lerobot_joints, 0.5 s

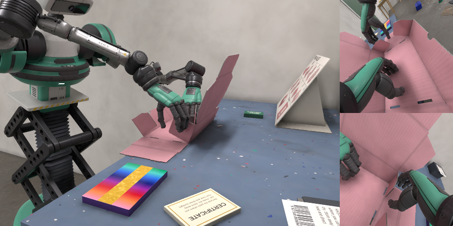R joints 122 13 -124 81 77 -39 69, 641 27 841, 2 8 -100, 97 23 3, 50, tips 15 14 124, 21 79 126, 4 79 125, -12 80 122, -27 82 109. L joints 52 39 -29 87 76 -79 -45, 578 201 797, 2 -1 -100, -40 92 -1, 51, tips 15 -13 124, 21 -79 126, 4 -79 125, -12 -80 122, -28 -82 109. Torso joints 169. Base. Camera 1110 -617 1089, -58 77 -25, 80 60 1
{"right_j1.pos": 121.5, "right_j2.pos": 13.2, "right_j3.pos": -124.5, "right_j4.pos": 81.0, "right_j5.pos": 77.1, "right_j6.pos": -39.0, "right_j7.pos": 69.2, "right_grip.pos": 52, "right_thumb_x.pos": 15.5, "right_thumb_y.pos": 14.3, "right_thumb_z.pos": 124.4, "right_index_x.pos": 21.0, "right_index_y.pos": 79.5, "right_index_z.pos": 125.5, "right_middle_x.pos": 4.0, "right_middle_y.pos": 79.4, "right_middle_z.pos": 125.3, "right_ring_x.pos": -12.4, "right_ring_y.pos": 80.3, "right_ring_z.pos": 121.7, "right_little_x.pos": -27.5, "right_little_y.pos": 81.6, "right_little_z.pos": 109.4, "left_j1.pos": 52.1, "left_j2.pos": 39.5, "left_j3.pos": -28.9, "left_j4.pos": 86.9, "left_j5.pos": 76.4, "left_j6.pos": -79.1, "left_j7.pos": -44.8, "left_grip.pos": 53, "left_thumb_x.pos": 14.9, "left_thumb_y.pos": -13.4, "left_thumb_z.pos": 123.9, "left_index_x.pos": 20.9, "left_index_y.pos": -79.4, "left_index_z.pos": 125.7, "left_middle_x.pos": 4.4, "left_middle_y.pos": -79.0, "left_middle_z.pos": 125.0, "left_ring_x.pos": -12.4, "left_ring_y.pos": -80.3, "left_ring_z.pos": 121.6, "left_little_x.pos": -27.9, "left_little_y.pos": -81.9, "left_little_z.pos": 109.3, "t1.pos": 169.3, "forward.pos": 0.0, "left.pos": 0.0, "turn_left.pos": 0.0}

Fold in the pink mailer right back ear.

{"right_j1.pos": 112.9, "right_j2.pos": 6.5, "right_j3.pos": -118.6, "right_j4.pos": 76.8, "right_j5.pos": 55.7, "right_j6.pos": -45.8, "right_j7.pos": 81.2, "right_grip.pos": 53, "right_thumb_x.pos": 15.3, "right_thumb_y.pos": 14.1, "right_thumb_z.pos": 124.4, "right_index_x.pos": 20.7, "right_index_y.pos": 79.2, "right_index_z.pos": 125.6, "right_middle_x.pos": 4.2, "right_middle_y.pos": 79.8, "right_middle_z.pos": 125.7, "right_ring_x.pos": -12.5, "right_ring_y.pos": 80.1, "right_ring_z.pos": 121.7, "right_little_x.pos": -27.5, "right_little_y.pos": 81.6, "right_little_z.pos": 109.4, "left_j1.pos": 51.4, "left_j2.pos": 39.2, "left_j3.pos": -29.3, "left_j4.pos": 85.9, "left_j5.pos": 76.1, "left_j6.pos": -78.4, "left_j7.pos": -45.9, "left_grip.pos": 37, "left_thumb_x.pos": 13.8, "left_thumb_y.pos": -20.4, "left_thumb_z.pos": 124.9, "left_index_x.pos": 21.4, "left_index_y.pos": -77.6, "left_index_z.pos": 126.0, "left_middle_x.pos": 4.4, "left_middle_y.pos": -79.2, "left_middle_z.pos": 125.0, "left_ring_x.pos": -12.4, "left_ring_y.pos": -79.8, "left_ring_z.pos": 121.6, "left_little_x.pos": -27.9, "left_little_y.pos": -81.7, "left_little_z.pos": 109.4, "t1.pos": 167.4, "forward.pos": 0.0, "left.pos": -0.1, "turn_left.pos": 0.0}
